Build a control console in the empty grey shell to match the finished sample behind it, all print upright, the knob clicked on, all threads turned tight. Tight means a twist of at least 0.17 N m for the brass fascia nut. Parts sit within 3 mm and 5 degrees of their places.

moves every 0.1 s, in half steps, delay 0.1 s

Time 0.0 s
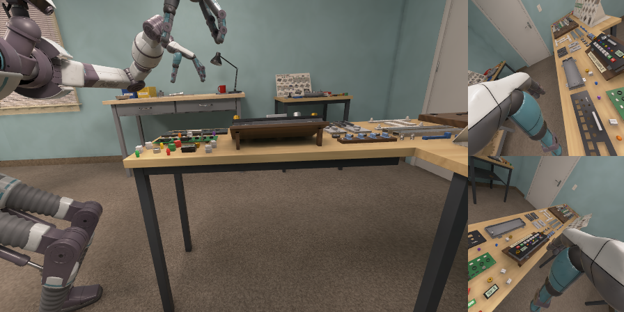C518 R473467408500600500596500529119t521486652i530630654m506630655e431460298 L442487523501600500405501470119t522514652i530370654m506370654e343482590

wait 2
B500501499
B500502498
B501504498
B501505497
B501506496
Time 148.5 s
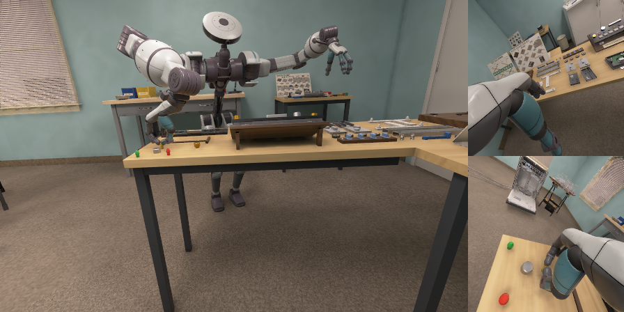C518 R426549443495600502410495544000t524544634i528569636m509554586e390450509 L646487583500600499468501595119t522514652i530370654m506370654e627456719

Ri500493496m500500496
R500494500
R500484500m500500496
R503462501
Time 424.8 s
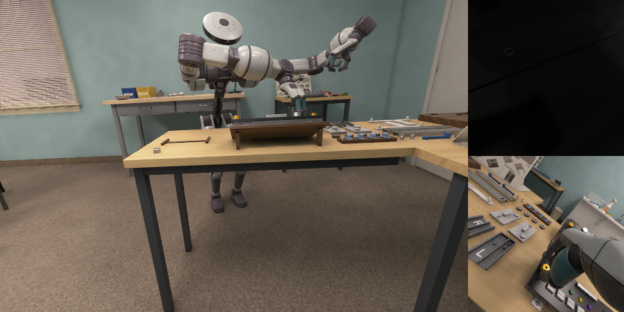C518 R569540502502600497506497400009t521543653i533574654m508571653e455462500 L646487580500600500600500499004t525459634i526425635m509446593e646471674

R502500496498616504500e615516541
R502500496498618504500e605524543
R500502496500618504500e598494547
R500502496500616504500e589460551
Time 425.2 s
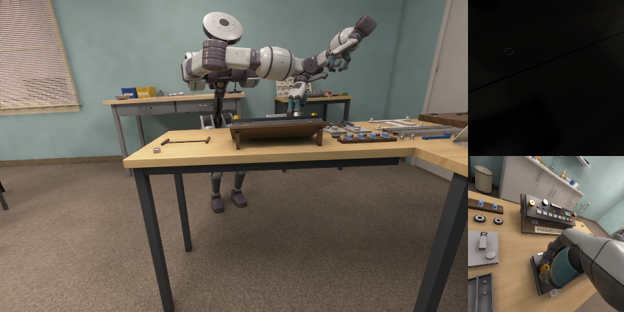C518 R570540502499600498427497432009t521543653i533574654m508571653e478467508 L647487580500600500600500499004t525459634i526425635m509446593e646471674

R498502497499616503500i498484494m500490495e574462546
R497500495499616503500e553484535
R497500495501616502500e531510519
R495500496501616502500
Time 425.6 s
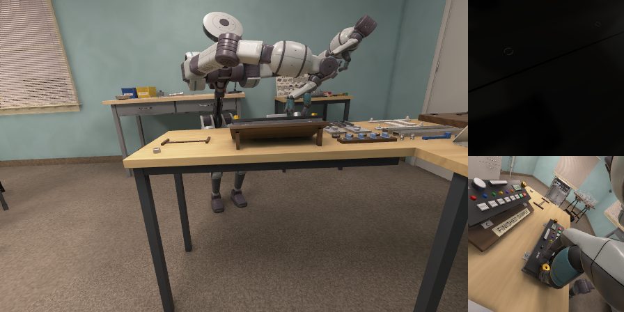C518 R570539502497600499401497512009t521543653i534573654m509571653e493461517 L647487580500600500600500499004t525459634i526425635m509446593e646470674

R493500497503616501500e472550478
R493500497503616501500
R492500498503616501500
R492500498503616498500
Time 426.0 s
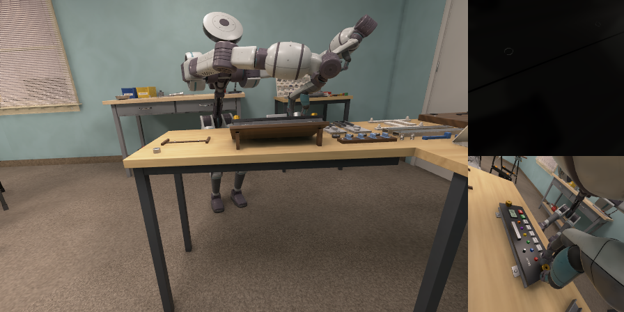C518 R570540501497600502445497584009t520543653i534573654m509571653e490469514 L647487580500600500600500499004t525459634i526425635m509446593e646471674

R493500500503616498500
R491500501503616498500e360492446
R492500503502616496500t508532487m499488495e353480453
R493500504502612496500e358468466
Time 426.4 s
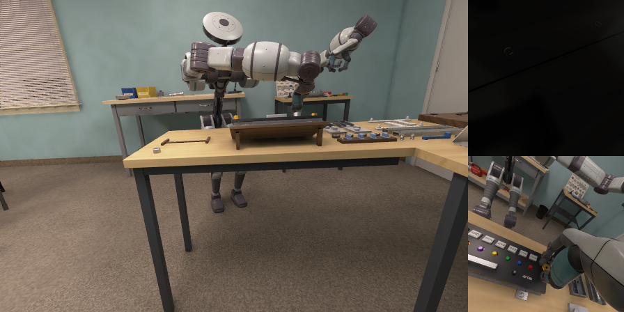C518 R569540501499600502529498596009t519543653i534573654m509572653e466469503 L646487580500600500600500499004t525459634i526425635m509446593e646471674

R493498504504602495500e383456479
R493500504504582495500
R496500505502562496500
R496498505502534496500
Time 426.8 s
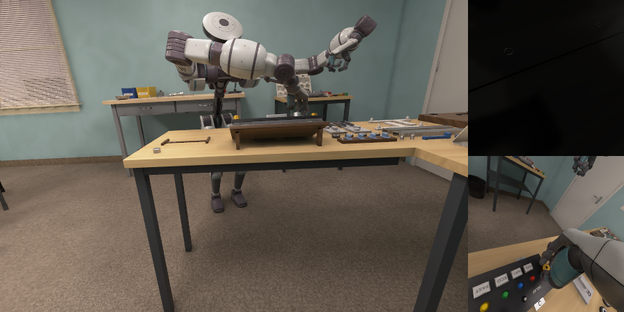C518 R569540501502600502583497555009t519543653i535573654m509572654e443459498 L646487580500600500600500499004t525459634i526425635m509446593e646471674

hold
hold
R499500506500500500500
hold
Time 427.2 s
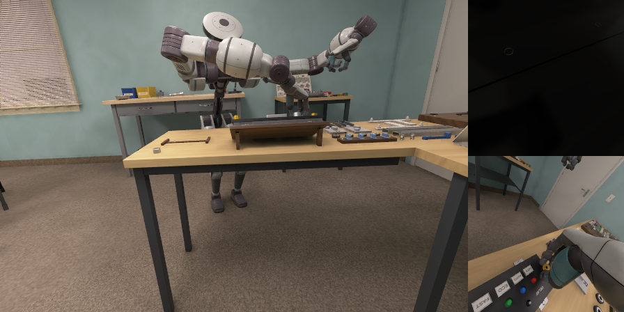C518 R569540501504600503588495547009t519543653i535573654m509572654e439456498 L646487580500600500600500499004t525459634i526425635m509446593e646471674

hold
R500500500500500500500t509531487i496484494
hold
hold
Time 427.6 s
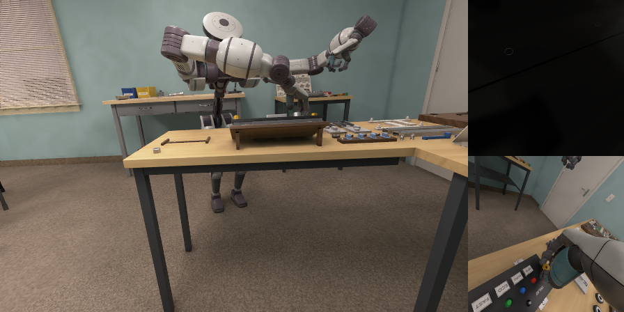C518 R569540501504600502588496547009t520543653i535573654m509572654e439455499 L646487580500600500600500499004t525459634i526425635m509446593e646471674

hold
R500500500
hold
hold
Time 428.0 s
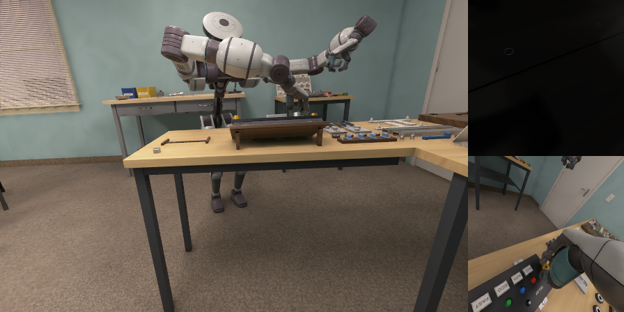C518 R569540501504600502588496547009t522543653i534575655m509571654e439455499 L646487580500600500600500499004t525459634i526425635m509446593e646471674

hold
Rt505529488m499490495
Rt502515495i498491497m500495498
Rt500499500i500500501m501500500
Ri500501500m500501500
Rm500501500
Rt500500499i500501499
Rt500499500m500502500
Rt500495500i500505500m500506500
Rt500495500i499505500m500507500
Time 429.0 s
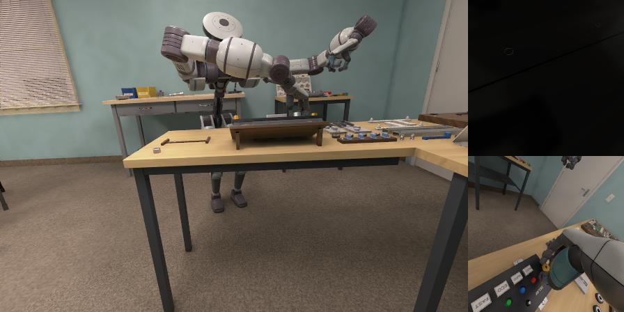C518 R569540501504600502588496547014t522540653i534577655m508573654e439455499 L646487580500600500600500499004t525459634i526425635m509446593e646471674

Rt500497500i499503500m501507500
Ri500499499m501502500
R500498500500486500500i500498500
R499496503500462500500t499500500i500498500
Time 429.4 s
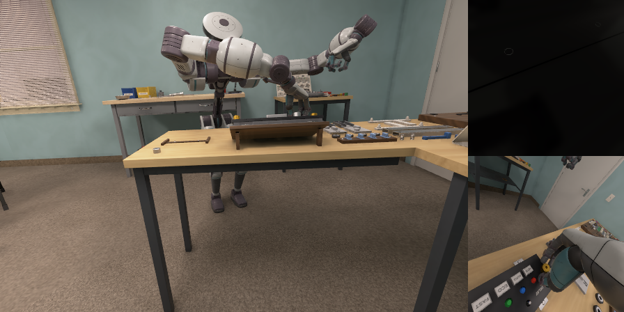C518 R569540501504600502588496547024t522536653i534581655m509581654e439455499 L646487580500600500600500499004t525459634i526425635m509446593e646471674

R501494502500434500500
R505490497501408502500
R505490497499394503500m500500501
R506494499499386503500
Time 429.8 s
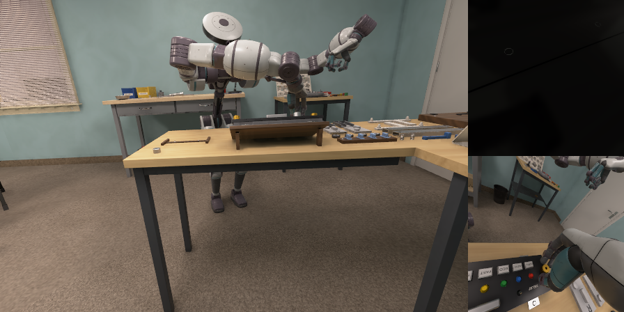C518 R568538501503600504558495582023t521536653i534579655m509580654e450466499 L646487580500600500600500499004t525459634i526425635m509446593e646471674

R506496501499384503500
R505498504498384504500e638516555
R502498503496388505500
R502500503496392505500
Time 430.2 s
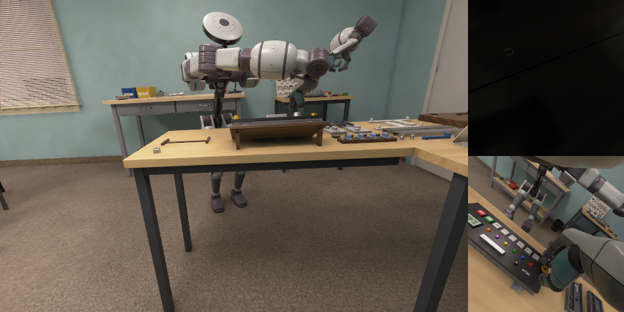C518 R569537501501600505476496597023t521536653i534579655m509580655e477472507 L647487580500600500600500499004t525459634i526425635m509446593e646471674

R505500504496396505500e579454550
R503500505495394503500e560424543
R502496503495390503500
R498498501497386502500e508458509
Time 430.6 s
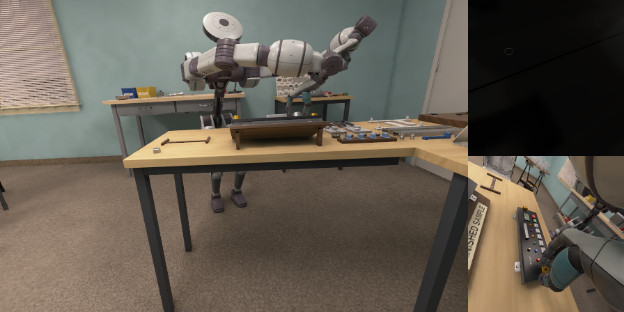C518 R570537501498600503414497550023t521536653i534579655m509580655e493463517 L646487580500600500600500499004t525459634i526425635m509446593e646471674

R498500501497384502500e478484488
R498500501497384502500e456508471
R499498503497384499500e439520460
R499498503497384499500e424504458
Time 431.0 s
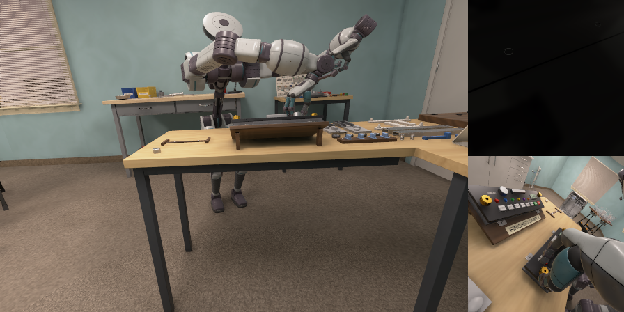C518 R569537501496600499406496467023t521536653i534579655m509580655e489459515 L646487580500600500600500499004t525459634i526425635m509446593e646471674

R499498503497384499500
R499498503499384498500
R499500503501384497500e390478460
R498498501501384497500
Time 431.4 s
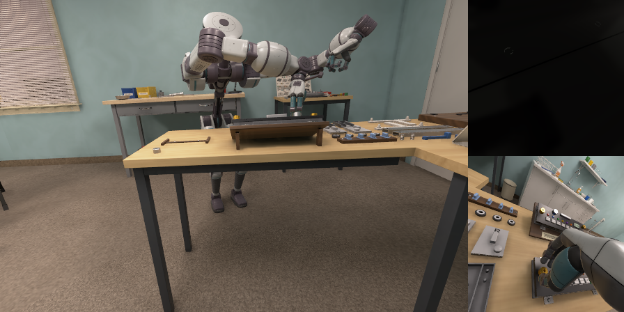C518 R569537501498600496464496407023t521536653i534579655m509580655e473456507 L646487580500600500600500499004t525459634i526425635m509446593e646471674

R496500500501384497500
R496502500501388497500
R498504501502394496500
R498506501502402496500
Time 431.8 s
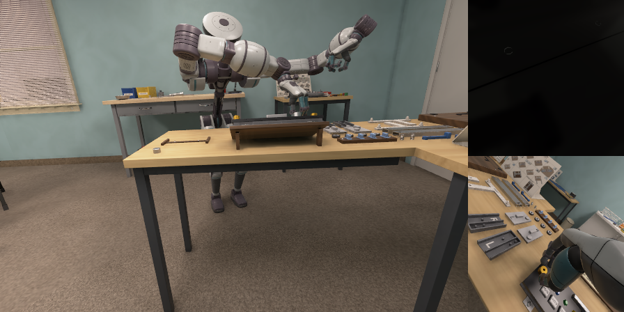C518 R569537502500600496547496412023t521536653i534579655m509580655e448454500 L646487580500600500600500499004t525459634i526425635m509446593e646471674

R497510499502408496500e430492494
R499510498504420495500e460462504 Le501504497
R500504500504432495500e482464504
R501500497502454496500e494476506
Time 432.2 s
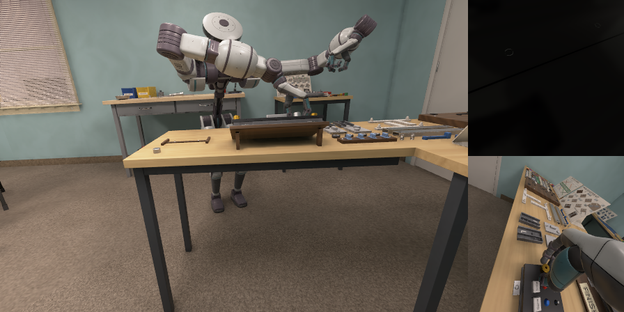C518 R569540502502600498592497461022t521537653i534579655m509580655e435451499 L646487580500600500600500499004t525459634i526425635m509446593e646471674

R501502497503480498500
R500500500
hold
hold
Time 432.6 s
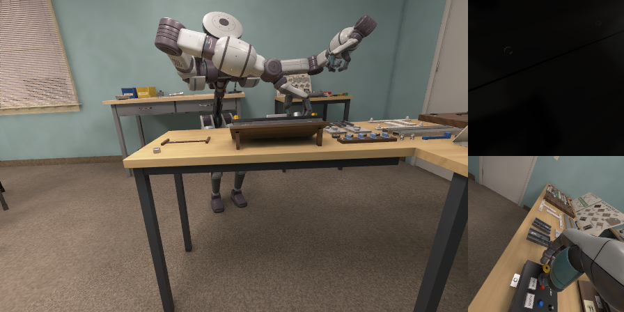C518 R569540502504600500598496481022t521537653i534579655m509580655e434448500 L646487580500600500600500499004t525459634i526425635m509446593e646470674

Rt500502501i500496500m500496500
Rt500504501i500495500m500494500
Ri500495500m500494500
Rt500506500i500494500m500494500
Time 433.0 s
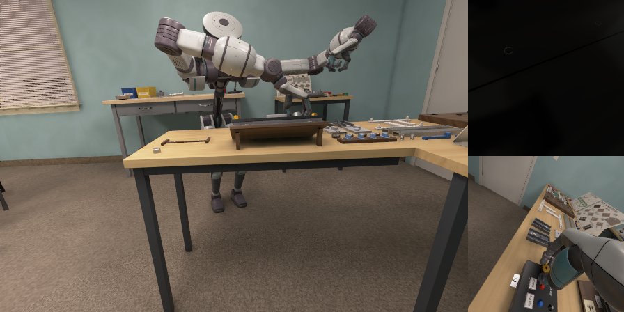C518 R569540502504600500598496481016t521539654i534576655m509576655e434448500 L646487580500600500600500499004t525459634i526425635m509446593e646470674

Rt501507498i500497499m499497499
Rt502519494i499492497m499492496
Rt503530488i497487494m499487492
Rt504533487i497485494m499486493
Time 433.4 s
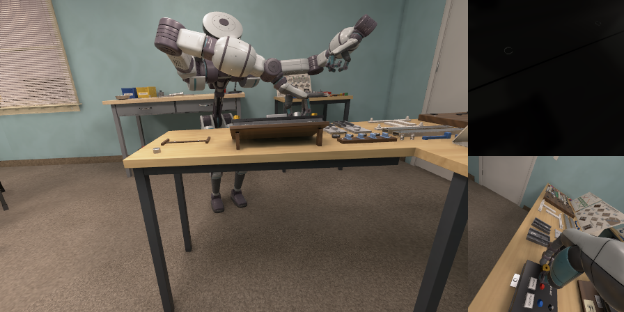C518 R569540502504600500598496481011t521541653i534574655m509573654e434448500 L646487580500600500600500499004t525459634i526425635m509446593e646470674

R500500500500512500500i497484494m499486493e499506498
R501500502500534500500
R501500502498556501500m499487494e508532495
R503498501497574499500e517566489
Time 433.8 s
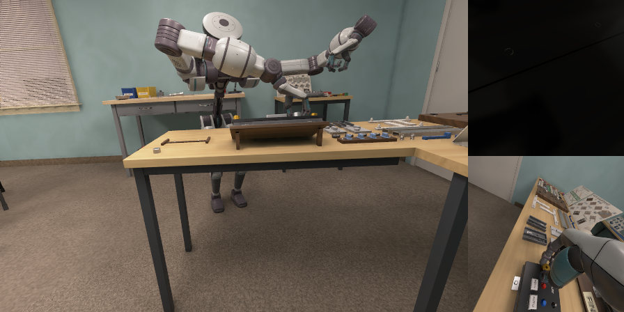C518 R569540502504600500593497464009t521543653i534573654m509571654e434448499 L646487580500600500600500499004t525459634i526425635m509446593e646471674

R503498501499584498500
R504500500499594498500
R504500500498606501500
R504500500497612502500
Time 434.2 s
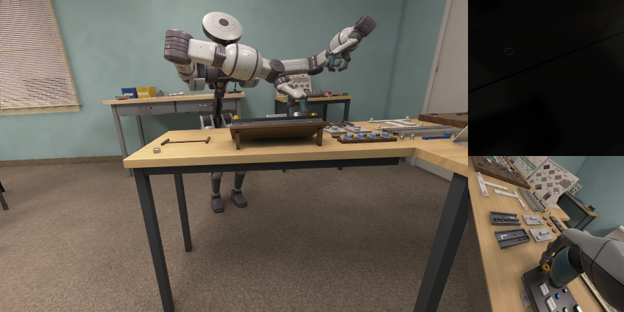C518 R569540502504600498552497415009t521542653i534573654m508570653e442458498 L646487580500600500600500499004t525459634i526425635m509446593e646471674

R505500497498614504500e631502531
R505500497498616504500e632496540
R504500495498618504500e625502544
R504500495498618504500m500490495
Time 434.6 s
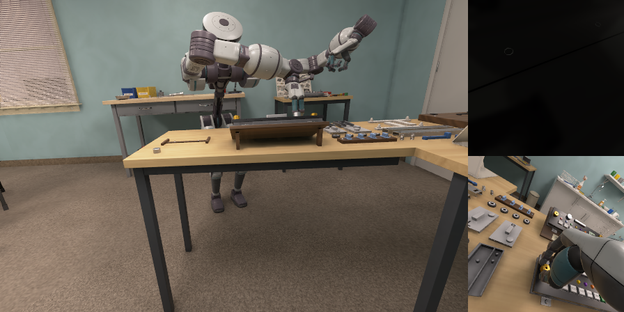C518 R569540502501600497469497405009t521542653i534573654m508570653e466459504 L646487580500600500600500499004t525459634i526425635m509446593e646471674

R503500493498616504500e594534540
R500500493500616504500t504533486i496484494e584504544
R500500493500616504500e576480546
R499500494499616503500e562482539
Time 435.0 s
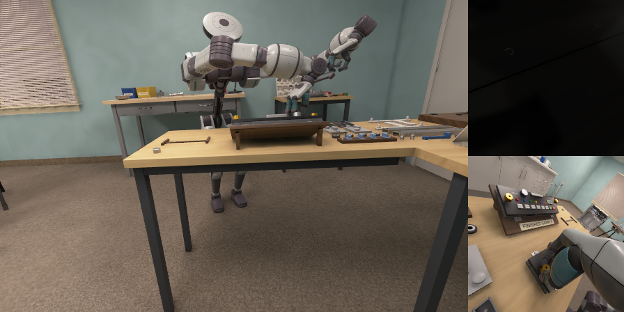C518 R570540502497600499407497462009t520542653i534573654m508570653e486463512 L646487580500600500600500499004t525459634i526425635m509446593e646471674

R497500492499616503500e538500526
R497500492501616502500e514526508
R496500493503616501500e486548485
R494500494502616499500e455546467
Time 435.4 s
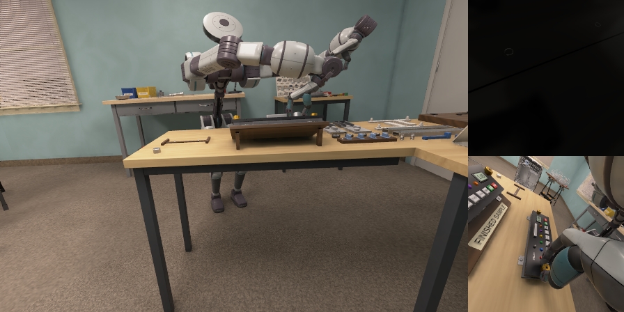C518 R570540502496600501412496547009t520543653i533574655m508571654e495463518 L647487580500600500600500499004t525459634i526425635m509446593e646471674

R494500494502616499500t506532487m500488495e432532455
R494500494502618499500e408518447
R495498496503618498500e386508442
R493500497503616498500
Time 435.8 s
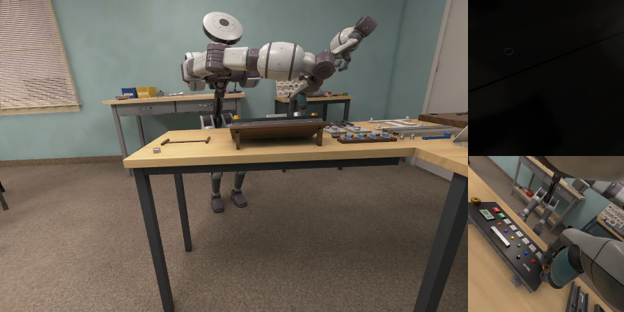C518 R570540501498600502479497598009t521543653i533574655m509572654e482470510 L647487580500600500600500499004t525459634i526425635m509446593e646471674

R493500497502616496500
R493498497502612496500
R494498499502606496500t504531487i497481492e372452477
R494498499502590496500
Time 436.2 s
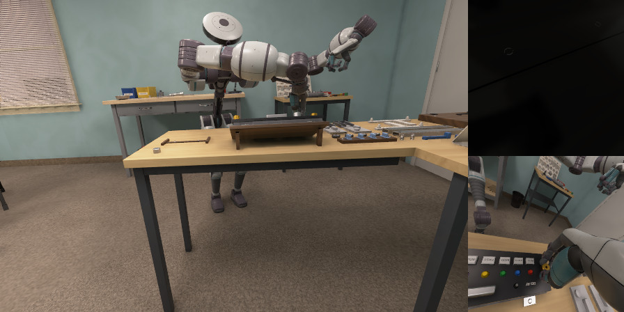C518 R569540501500600503560498580009t521543653i534574655m509571654e454467500 L646487580500600500600500499004t525459634i526425635m509446593e646471674

R496498500501570494500
R497498499501542494500
R497498499501516497500
hold
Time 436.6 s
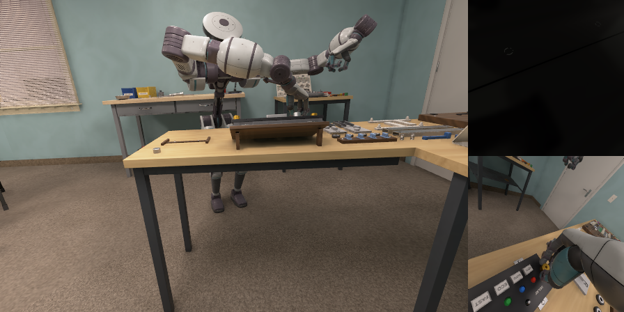C518 R569540501503600502588496548009t521544653i535574655m509572654e440455499 L646487580500600500600500499004t525459634i526425635m509446593e646471674

hold
R500498500t504527490i496483494m499489495
Rt502513496i498492497m500495498
Rt500500499i500501500m501500500
Rt500499500m500501500
hold
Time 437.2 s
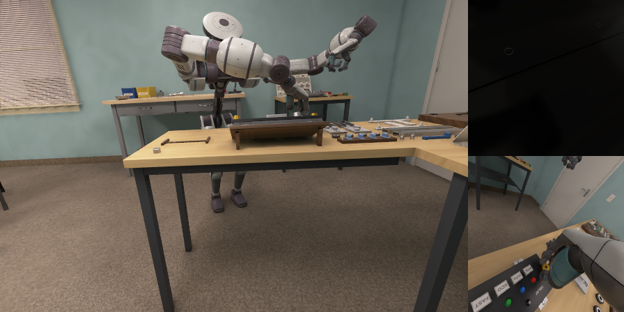C518 R569540501504600502588496547011t521542653i535575655m509572654e440455499 L646487580500600500600500499004t525459634i526425635m509446593e646471674

Rt499500500i500500499m500501500
Rt500499500i500501500m500502500
Rt500495500i499505500m500506500
Rt501495500i499505500m500507500
Rt501497500
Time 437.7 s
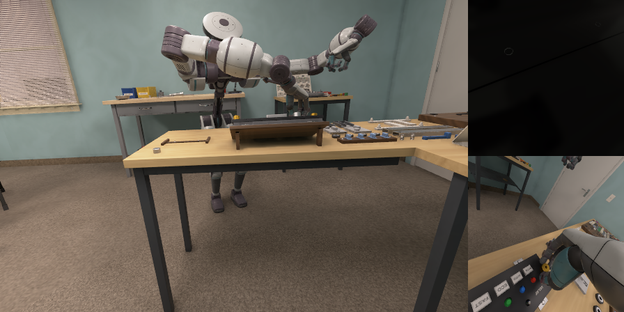C518 R569540501504600502588496547019t520538653i535579655m509577655e440455499 L646487580500600500600500499004t525459634i526425635m509446593e646471674

Ri499500500m500501500
R500498500500484500500i499498500
R502496499500460500500
R502496499500432500500
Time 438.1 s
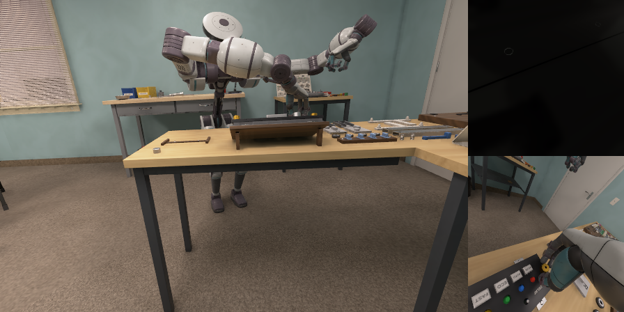C518 R569539501503600502583496555023t521536653i534580655m509580655e440456498 L646487580500600500600500499004t525459634i526425635m509446593e646471674

R503492498501408502500
R504492500499392503500
R506492501499386503500
R505496504499384503500
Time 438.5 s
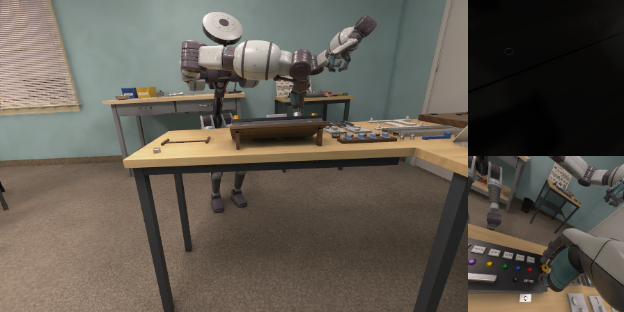C518 R569538500502600504528496596023t521537653i533580655m509580655e457468500 L646487580500600500600500499004t525459634i526425635m509446593e646471674

R503498505498384504500e637518553
R502500503496386505500
R504500502496390505500
R505498504496392505500e580444552
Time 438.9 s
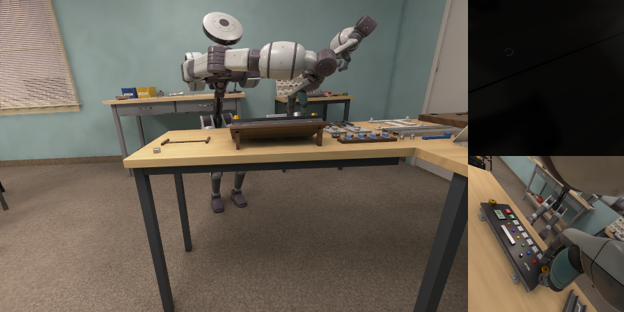C518 R569537501500600504445496584023t521537653i533579655m509580655e483472510 L646487580500600500600500499004t525459634i526425635m509446593e646471674

R503500505496392505500e556424545
R499498503495390503500
R498500504497386502500e498462504
R498500501497384502500e473490484
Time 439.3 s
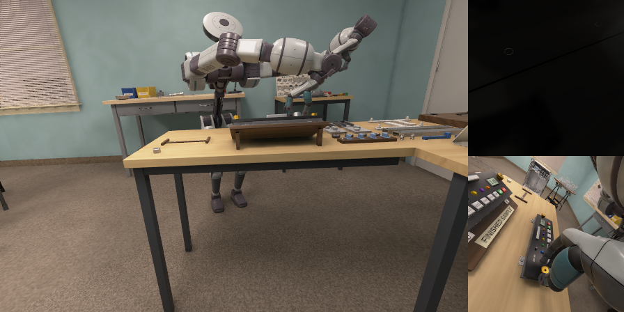C518 R569537501497600501402497517023t521537653i533579655m509580655e494460518 L647487581500600500600500499004t525459634i526425635m509446593e646471674

R499500503497384502500e452512469
R499498503497384499500e434518459
R499500503497384499500e424504458
R499498503497384499500
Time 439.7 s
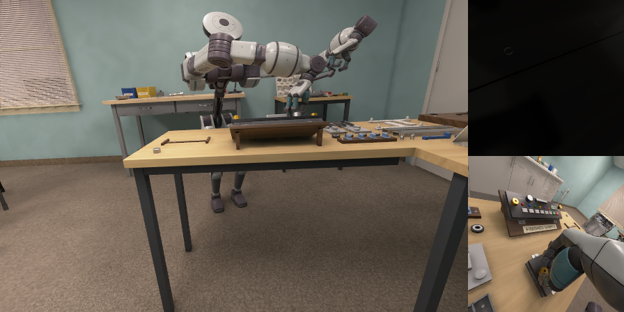C518 R569537501497600498424496436023t521537653i533579655m509580655e485461512 L646487580500600500600500499004t525459634i526425635m509446593e646471674

R499500503499384498500
R497498502501384497500e388476461
R496500500501384497500
R496502500501384497500
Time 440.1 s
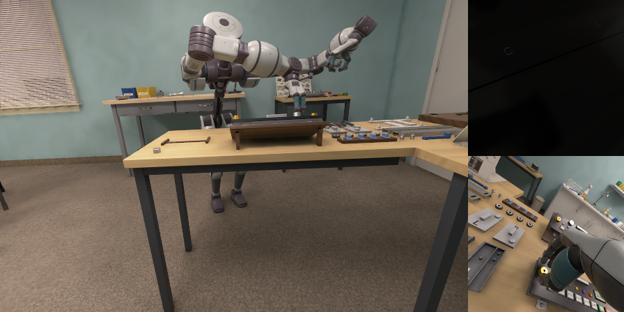C518 R569537502499600496500496400023t521536653i533579655m509580655e465455504 L647487580500600500600500499004t525459634i526425635m509446593e646470674

R497504502501388497500
R498504501502394496500
R498508501502406496500
R497510499502414496500e437500494
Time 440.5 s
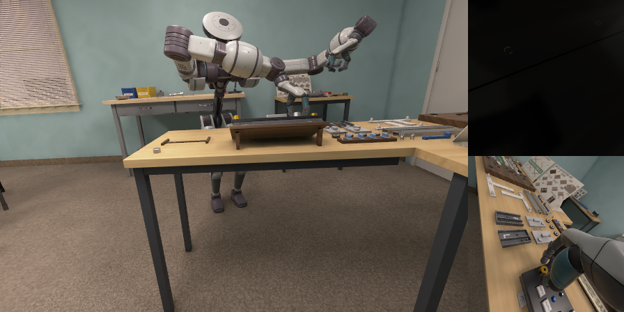C518 R569538502501600496566496425023t521536653i533579655m509580655e442455499 L646487580500600500600500499004t525459634i526425635m509446593e646470674

R497510499503424498500e462484500
R499504498503436498500e479486501
R501502497502458496500
R502502499502482496500
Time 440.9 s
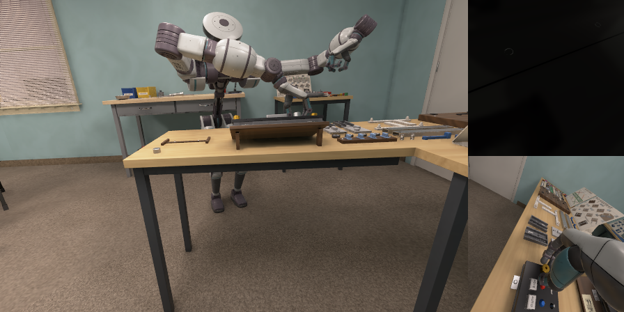C518 R569540502503600498597497476022t522537653i533579655m509580655e433452499 L646487580500600500600500499004t525459634i526425635m509446593e646471674

hold
hold
Rt500499500
Rt500503500i500496500m500496500
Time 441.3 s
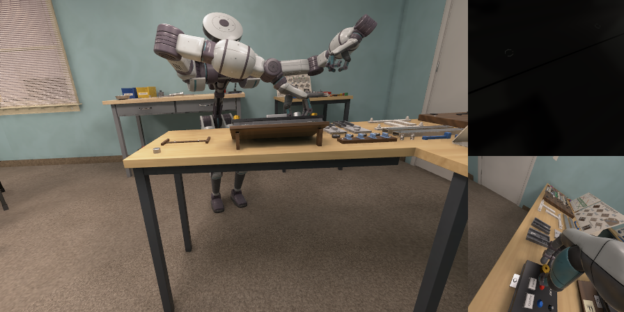C518 R569540502504600499598495480022t522537653i533579655m509580655e432453498 L646487580500600500600500499004t525459634i526425635m509446593e646471673

Rt500504500i500495500m500495500
Ri500495500m500495500
Rt500499500i500495500m500495500
Ri500499500m500495500
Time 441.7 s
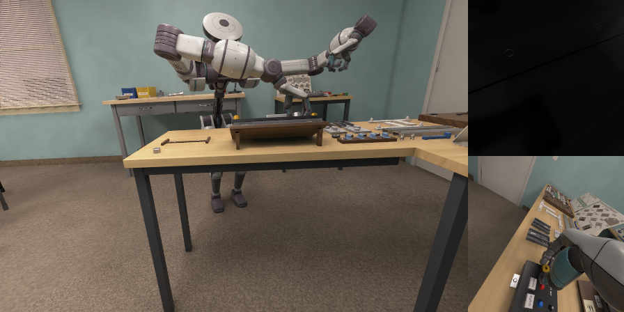C518 R569540502505600499598495480016t522539653i533575655m509575655e432453498 L646487580500600500600500499004t525459634i526425635m509446593e646471673

Rt500501500i500499500m500499500
Rt501514497i499493498m499495497
Rt502523493i498489496m499491495
R498500501501514502500t502523493i498488496m499490495
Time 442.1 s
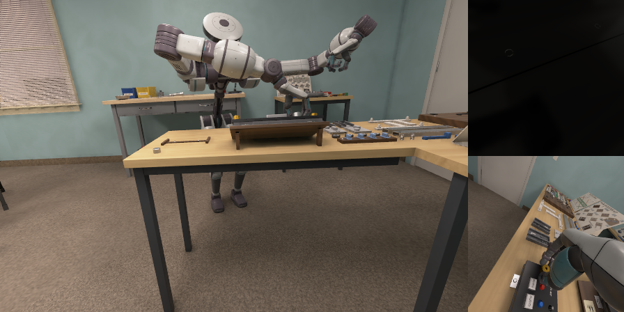C518 R569540502504600499598495480013t522540653i534573655m509572654e432453498 L646487580500600500600500499004t525459634i526425635m509446593e646471673

R500500500501536502500t502522492i498488495m499489495
R501500502500558500500i498487495e507526496
R500500500499574498500t502524492i498487495m500488495e519558493
R502500499499584498500t503528490i497485495m500486494
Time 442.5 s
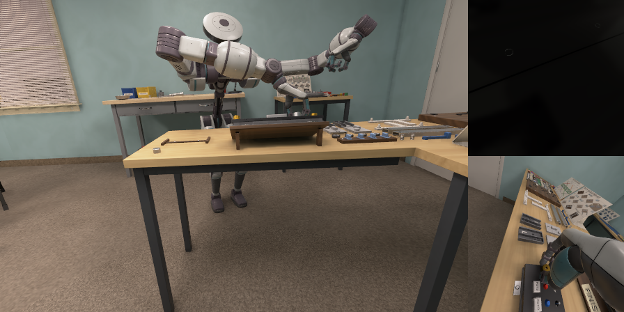C518 R569540502504600499587496450010t522542653i534572654m508572654e434455498 L647487580500600500600500499004t525459634i526425635m509446593e646471674

R502500499498596501500t503530488i496484494m499485493
R503500501498606501500
R503500498498612501500m499486493
R502500496498614504500t502531488
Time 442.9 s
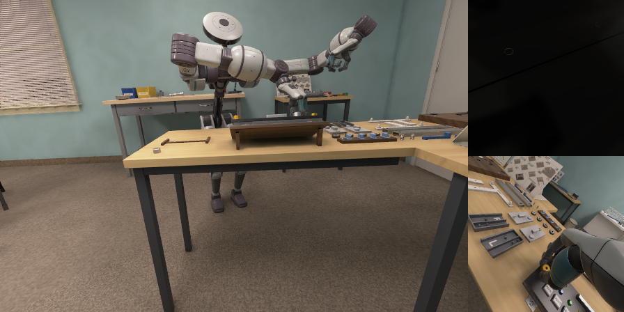C518 R569540502503600497530496405010t522541653i533572654m508571654e447461499 L647487580500600500600500499004t525459634i526425635m509446593e646471674

R502500496499616506500e627514536
R503500498500616504500e618512541
R502500496499616503500
R501500497499614506500e597502545
